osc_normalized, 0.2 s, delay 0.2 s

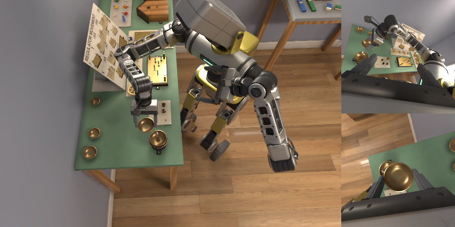R 454 -60 176, 29 28 -92, 70 -72 0, 75. L 249 68 406, 23 -85 -48, -84 -42 34, 110. Base. Camera 689 332 1118, -33 -33 -88, -70 72 -1

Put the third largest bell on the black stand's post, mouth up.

[-0.029, 0.090, -0.014, -0.004, 0.000, 0.047, -0.15, 0.000, 0.000, 0.000, 0.000, 0.000, 0.000, -1.00, 0.000, 0.000, 0.000]
